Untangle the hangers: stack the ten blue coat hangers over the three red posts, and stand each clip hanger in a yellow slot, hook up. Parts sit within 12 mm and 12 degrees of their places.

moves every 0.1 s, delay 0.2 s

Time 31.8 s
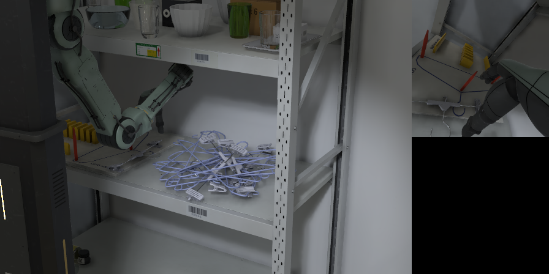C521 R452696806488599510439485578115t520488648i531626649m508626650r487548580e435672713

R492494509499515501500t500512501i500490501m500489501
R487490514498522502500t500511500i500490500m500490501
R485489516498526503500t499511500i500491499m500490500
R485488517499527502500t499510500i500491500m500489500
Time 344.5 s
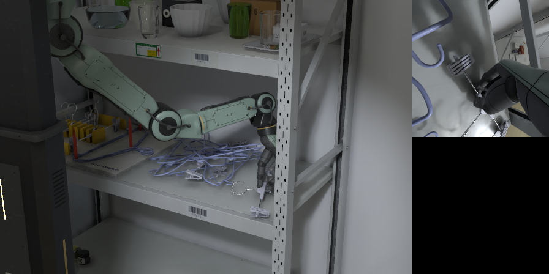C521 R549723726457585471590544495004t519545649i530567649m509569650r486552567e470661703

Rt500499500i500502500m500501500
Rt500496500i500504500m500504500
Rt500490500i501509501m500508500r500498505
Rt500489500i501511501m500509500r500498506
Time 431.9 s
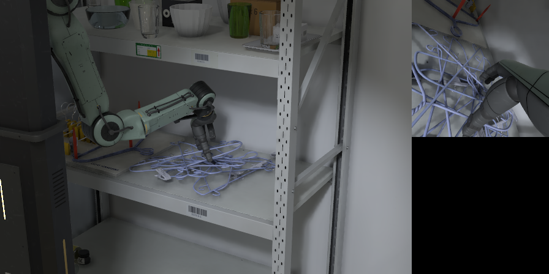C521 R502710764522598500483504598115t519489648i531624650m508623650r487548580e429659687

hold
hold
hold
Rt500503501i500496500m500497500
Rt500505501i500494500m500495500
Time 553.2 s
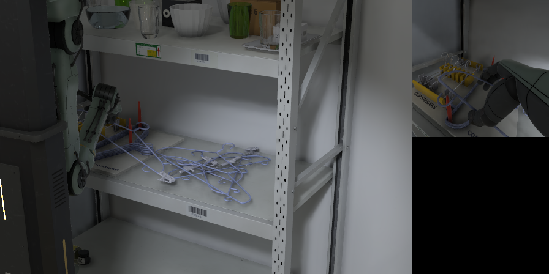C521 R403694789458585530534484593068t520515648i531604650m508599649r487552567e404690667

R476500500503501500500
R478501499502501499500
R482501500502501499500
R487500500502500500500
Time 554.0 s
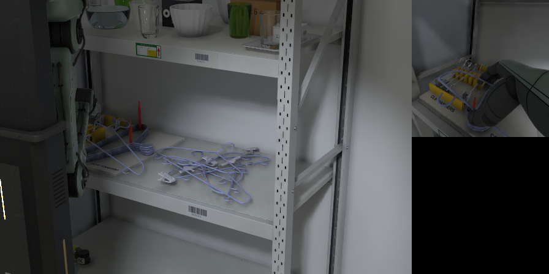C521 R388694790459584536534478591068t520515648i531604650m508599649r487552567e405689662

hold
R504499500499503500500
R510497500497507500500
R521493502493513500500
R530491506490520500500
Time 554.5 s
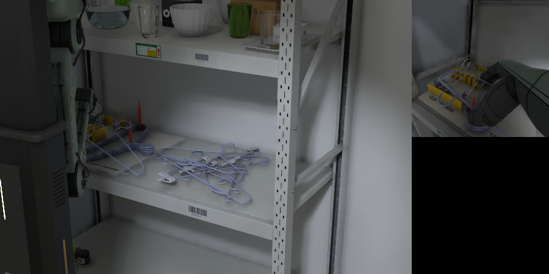C521 R390693790461585536539480590067t520515648i531604650m508599649r487552567e405689663

R526492520490525501500
R516494534492527501500t500522498
R507497544493526500500
R501498547494524500500
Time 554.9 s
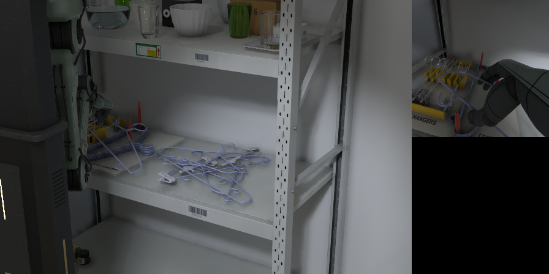C521 R401690798471589536569493572067t520515648i531604650m508599649r487552567e404690680

R499497536497517500500
R500497521499510500500
R500499508499505500500
hold
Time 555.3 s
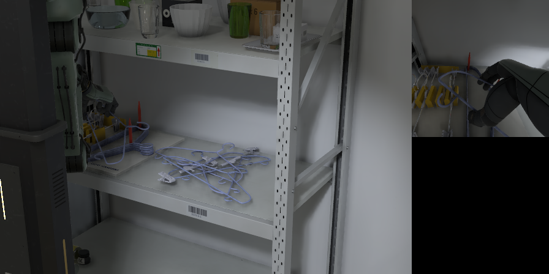C521 R402690814480590538586497552068t519515648i531604650m508599649r487552567e401686700

hold
hold
R500499500
Re500505503
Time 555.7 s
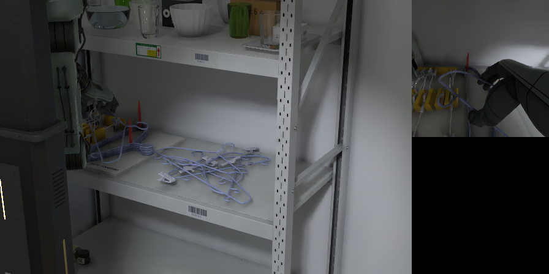C521 R402690814481591538586497551068t519515648i531604650m508599649r487552567e400685701

Re499509506
R500499500e499511508
Rt502522498m499490499e499513510
Re498514511
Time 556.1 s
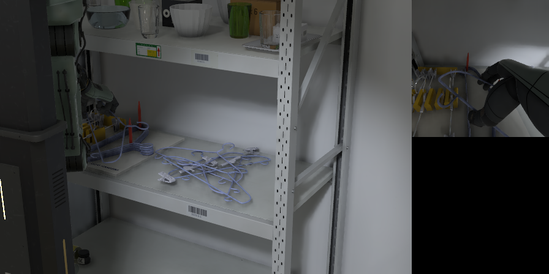C521 R402690814481591538586497551068t519515648i531604650m508599649r487552567e400689703

Re498514512
Re498514512
Re498513512
R500500501e498511510
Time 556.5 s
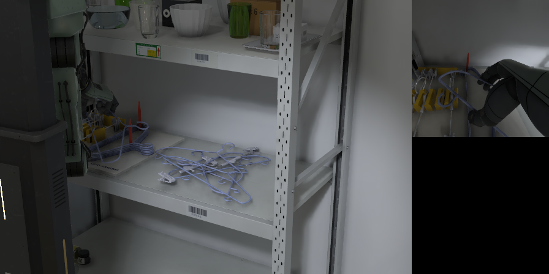C521 R402690814481591538586497551068t520515648i531604650m508599649r487552567e399695708

Re499509508
Re499507506
hold
hold
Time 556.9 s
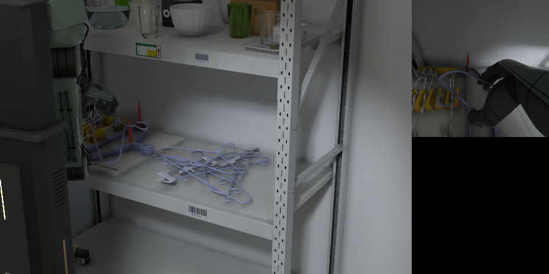C521 R402690814481591538586497551068t520515648i531604650m508599649r487552567e399699712

hold
hold
hold
R503500505498502498500
R507500511497504496500
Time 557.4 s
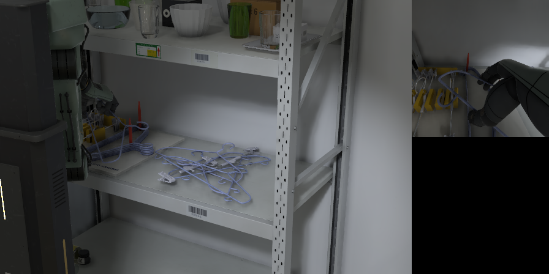C521 R402690814481591538586497551068t520515648i531604650m508599649r487552567e399699712

R513498522494507493500
R518497532491511490500
R519497535490512489500
R518497532491512490500
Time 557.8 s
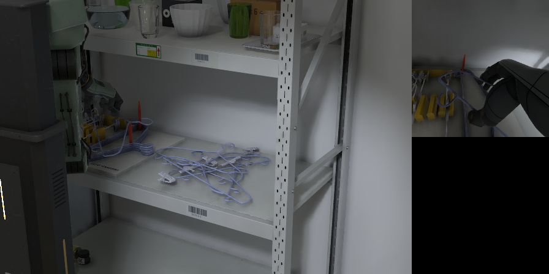C521 R408689823494595530591493541068t520515648i531604650m507599649r487552567e396693724

R517497529493511491500
R517497528493511491500
R517498526495514495500
R517500524498519501500
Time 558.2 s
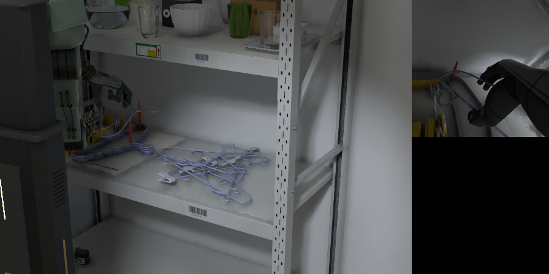C521 R417689836512598517595484526068t520515648i531604650m507599649r487552567e394680740

R518501519501523506500
R517501515503524509500
R516501513504524511500
R515502512505525511500
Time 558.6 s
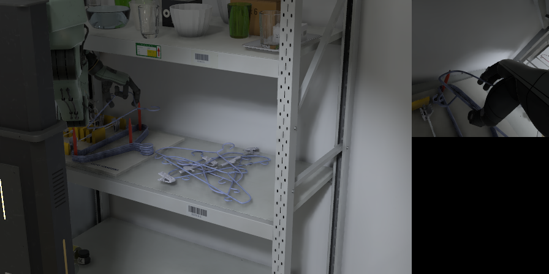C521 R424689845509599513599492494068t520515648i531604650m507599649r487552567e396665754

R512501510504520509500
R507500506502511505500
R503500502501505502500
hold
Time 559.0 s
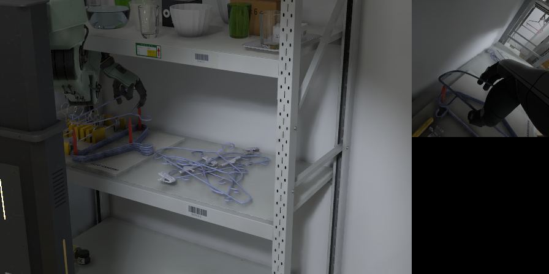C521 R429690849501599517593505465068t520515648i531604650m507599649r487552567e401652762

hold
hold
R501501501501500499500
R502503501502500497500
R502510501502500496500
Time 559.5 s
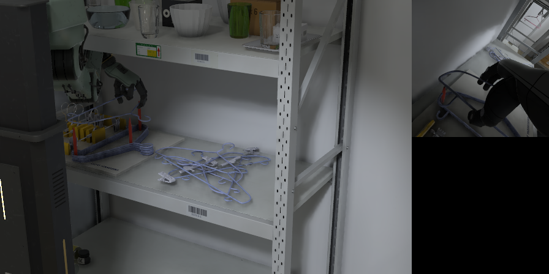C521 R429690849501598518593506464068t520515648i531604650m507599649r487552567e402652763

R501516501501500497500
R500521500500500498500
R500525500500500498500
R500530500499500498500
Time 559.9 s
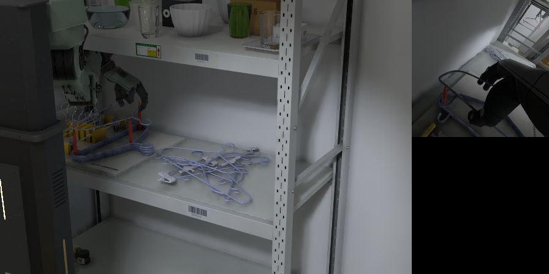C521 R430696850505598520593502464068t520515648i531604650m507599649r487552567e401654761

R499532500498500497500
R499531500498500496500
R499529500499500497500
R500519500499500498500
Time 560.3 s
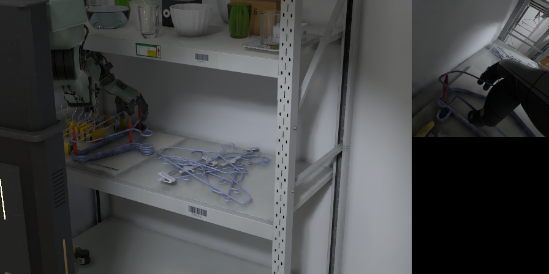C521 R430709850510598517593497464068t520515648i531604650m507599649r487552567e399653762

R500509500
R500503500
hold
hold
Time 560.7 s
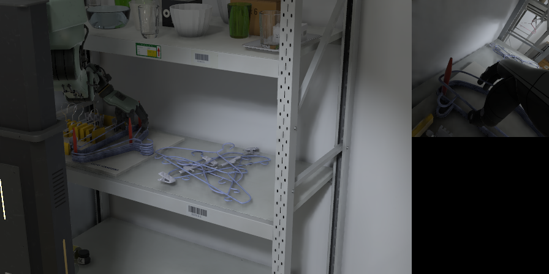C521 R430717850512598516593494464068t520515648i531604650m507599649r487552567e399651763

R500500500t501511499i499492500m500495499
Rt501500500i500499500m500499500
Rt500499500i500501500m500501500
hold
Rt500501500i500501500m500501500
Rt500501500m500501500
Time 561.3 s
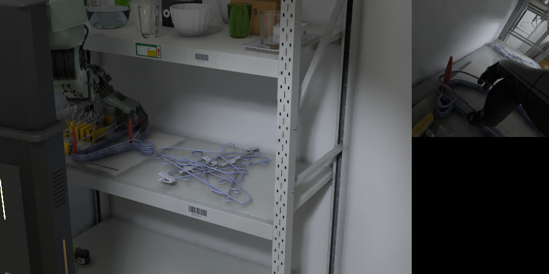C521 R430717850512598516593494464073t519511648i531607649m508601649r487552567e399651763

Rt500496500i500504500m500505500r500500501
Rt500490501i500508500m500510500r500498505
Rt501486501i500511500m500514500r500499506
Rt500488501i500510501m500519500r500499506
Rt500491500i500507500m501522499r500499506
Rt500496500i500502500m501510500r500498505
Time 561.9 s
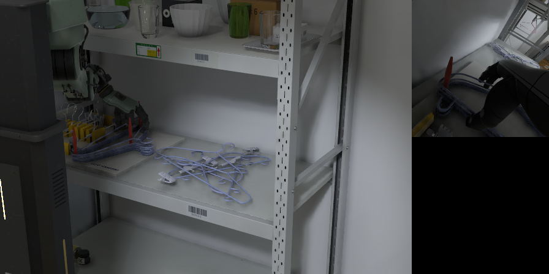C521 R430716850512598516593494464095t520499649i531618650m508608649r487551573e399650763

Rm500498501r500499504
Ri500502499m500494501r500499502
Ri500505498m500495500
hold
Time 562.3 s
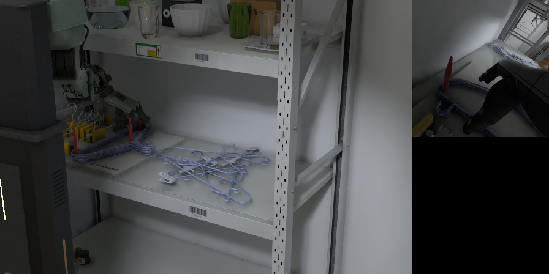C521 R430717850512598516593494464108t519493649i531618651m508623650r487549579e399651763

hold
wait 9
R500498500
R500494500
R500485500
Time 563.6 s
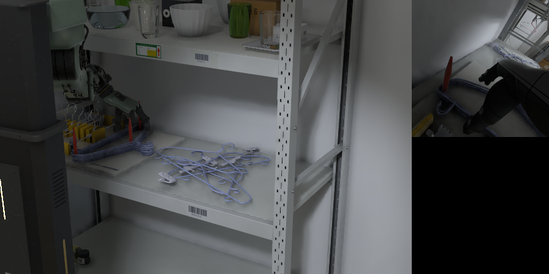C521 R430716850512598516593494464106t519493649i530618651m508619650r487548580e399651763

R500472500
R500471500
R500481500
R500491500
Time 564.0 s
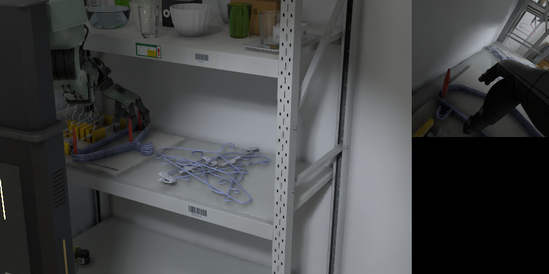C521 R430706850512598516593495464106t519493649i530618651m508619650r487548580e399652762

hold
hold
hold
hold
R505500496501498501500t500498500i500503498m500502500
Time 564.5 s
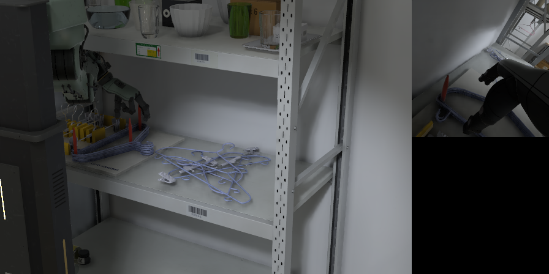C521 R430704850512598516593494464106t519493649i530618651m508619650r487548580e399652762

R509501491502496502500
R513502487503494504500t500499500m500501500
R515501485503493505500
R516501484503493505500
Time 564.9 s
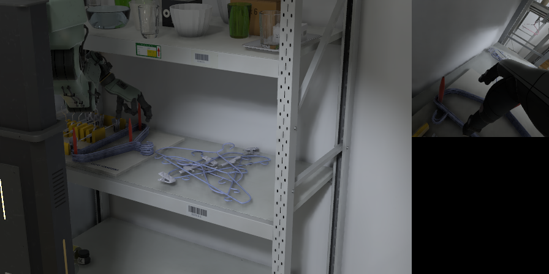C521 R433704847508598519595499469108t519491649i530616652m508621650r487548579e402663756

R516501485503493504500
R515501484503493504500
R519501481504491506500
R524502477505489507500
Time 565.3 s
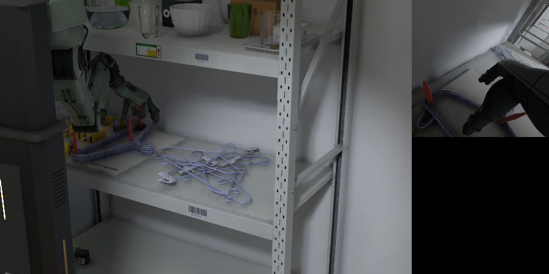C521 R440705840498597524598507480108t519491649i530616652m508621650r487548579e407675746

R526502474505488508500
R531503470506486510500
R537503465508483512500
R539503463509482512500
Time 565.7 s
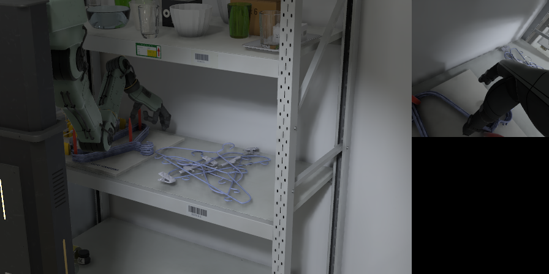C521 R451705829481593531598520500108t519491649i530616652m508621650r487548579e417687732

R537502464508482511500
R535503465507483511500
R535503465507483511500
R536503464508483510500
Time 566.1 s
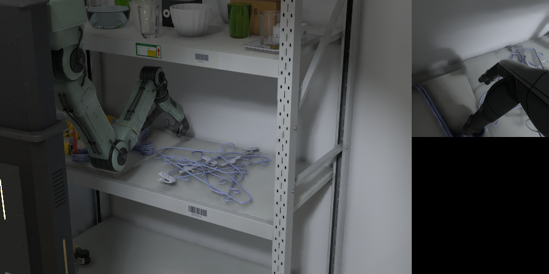C521 R466706812456584533589535530108t519491649i530616652m508621650r487548579e429694716

R534504459507484505500
R529504452506485498500
R524503449506487493500
R522503448506488491500
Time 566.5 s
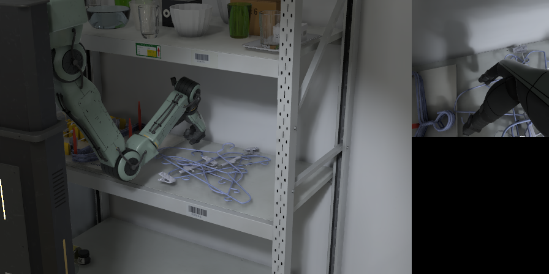C521 R480707794443577528575536555108t519491649i530616652m508621650r487548579e438697704

R521504450505488490500
R521504451505488490500
R520504452505488491500
R519503453504488491500
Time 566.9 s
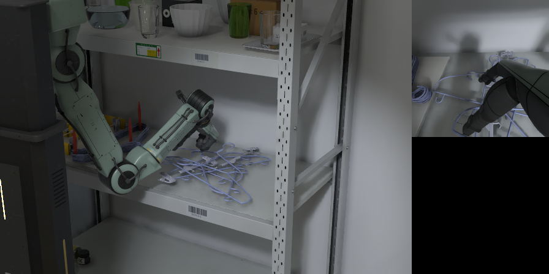C521 R490709771450583526568518571108t519491649i530616652m508621650r487548579e437701691

R515503463503491493500
R509502478502495496500
R504501491
R501500498499499500500
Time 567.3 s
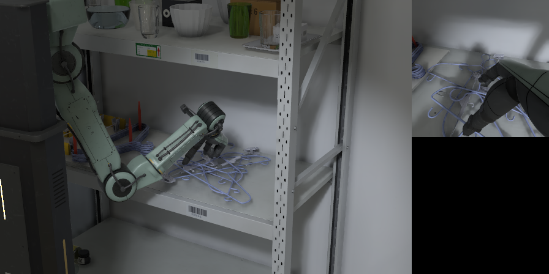C521 R497710754456586525559507580108t519491649i530616652m508621650r487548579e437702684

hold
hold
R497505501
R494511503
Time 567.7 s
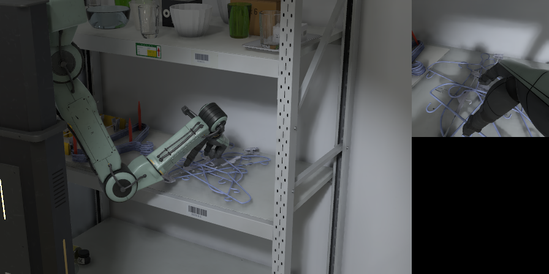C521 R497710754456586524558508581108t519491649i530616652m508621650r487548579e438701685

R491518505
R489521506
R491517504
R495510502
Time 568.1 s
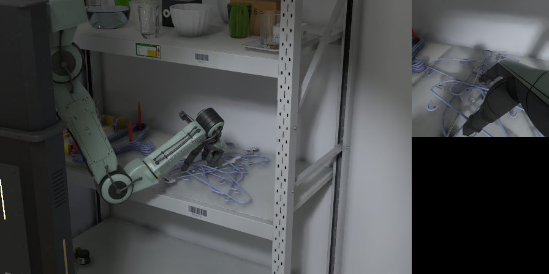C521 R493718756456586524558508581108t519491649i530616652m508621650r487548579e433703683

R498504501
hold
hold
Rm499500501
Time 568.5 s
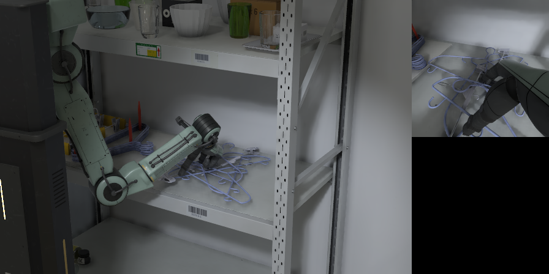C521 R492720756456587524558507581108t519491649i530616652m509621649r487548579e431704683

Rt500503500i501505498m499496500
Rt500505500i501503498m499494500
Ri501503498m499495500
Rt500504500i500504498m499494501
Rt500504500i500505498m500494501
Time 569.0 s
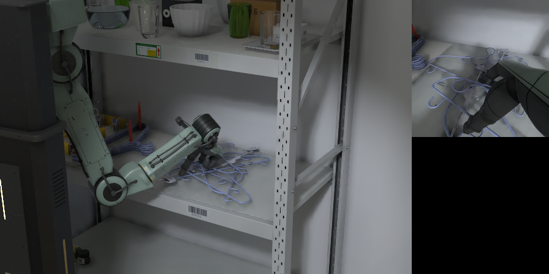C521 R492720756456587524558507581101t519495649i530614652m509618649r487548579e431704683

Rt500504500i500505498m500495500
Rt500499500i500509498m500495500
Rm500495500
Rt499500500m500500499
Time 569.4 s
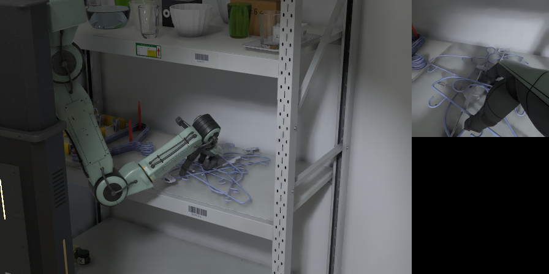C521 R492720756456586524558508581094t520499649i530614652m508611650r487548579e431704683

Rt500511501i500501500m500497500r500500499
Rt501521501i500494501m500492499r500500496
Rt501525500i500490502m500487499
Ri499491502m500486499r500500496
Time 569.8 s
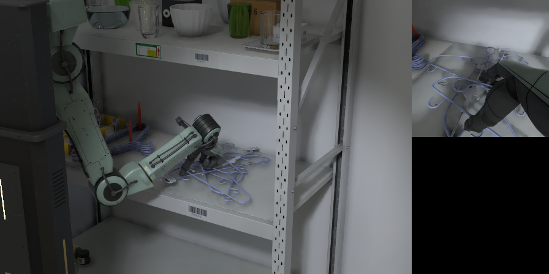C521 R492720756456586524558508581094t520502649i530620651m508610650r487548579e431704683

Rt500520499i499490501m500484499r500500497
Ri499489501m500484499r500500497
Rt499520499r500501497
Rt500521499r500501497
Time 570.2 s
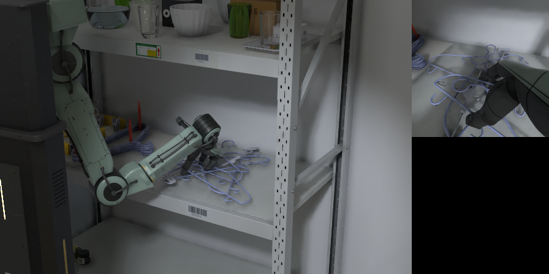C521 R492720756456586524558508581086t520506649i530615652m508607650r487548574e431704683

hold
Ri499492501r500501497
hold
hold
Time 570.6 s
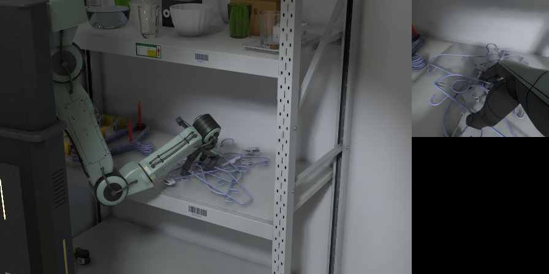C521 R492720756456586524558508581084t519507649i531615651m508606650r487550570e431704683

R497496499499500502500m500488499r499502499
R494492497498501505500
R489490494497503507500
R483490491495505510500
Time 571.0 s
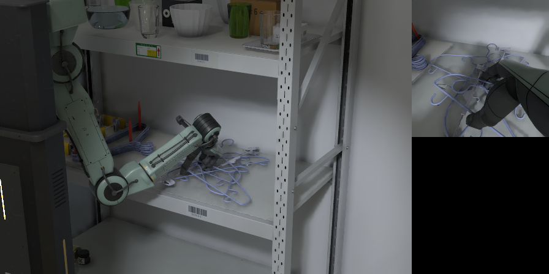C521 R490719756452585523559511580084t519507649i530615651m508605650r486552568e431704683

R481492490495507510500
R481494490496507508500
R483489493498504504500
R485484498500502499500
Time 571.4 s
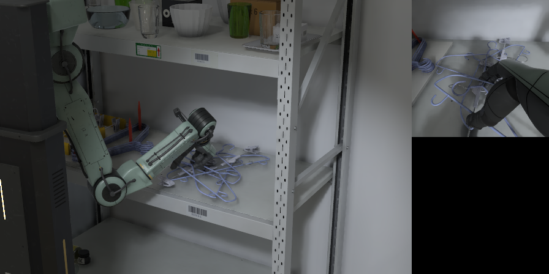C521 R482715751443579523564524573084t519507649i531615651m507605650r486552568e428704682

R487480502502500494500
R489478505503498491500
R490476505504498490500
R490477505504498490500
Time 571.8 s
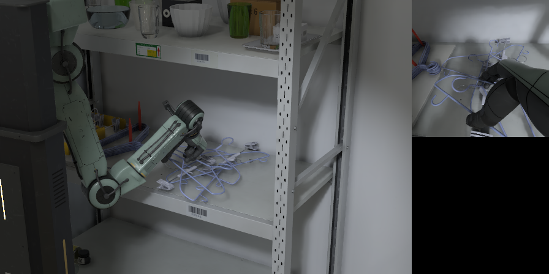C521 R477706752450583525566518573084t519507649i530615651m508605650r486552568e425705681

R492482504503498493500
R495488503502499496500
R498494502501500498500
hold
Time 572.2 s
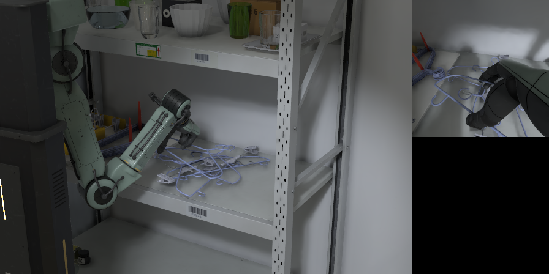C521 R473699754460587528566506575084t519507649i530615651m508605650r486552568e423706681

hold
R499499505t499520500i499491502m501489499
R497498514500501501500
R493496531500502503500
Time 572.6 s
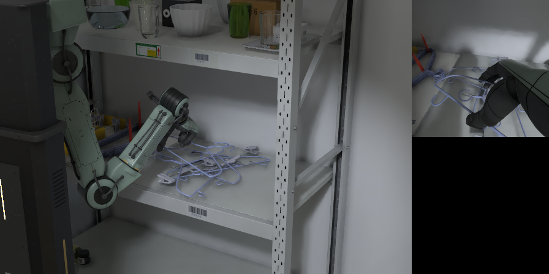C521 R473698755460587529566506575084t519507649i530616651m508605650r486552568e423706682

R489493546499504504500
R487492553499508503500
R486491555499511501500t502521499
R486490554499514499500
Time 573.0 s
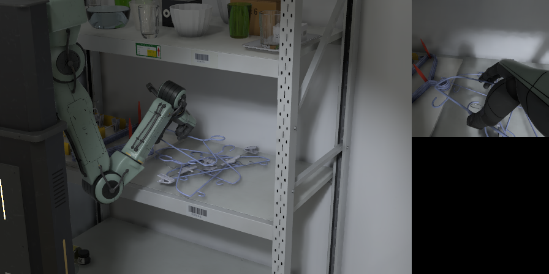C521 R469695773458585530571510570084t518507649i530615651m508605650r486552568e427704690

R486490554499517498500
R485491555499518497500
R484491556499519497500
R483491558498520497500
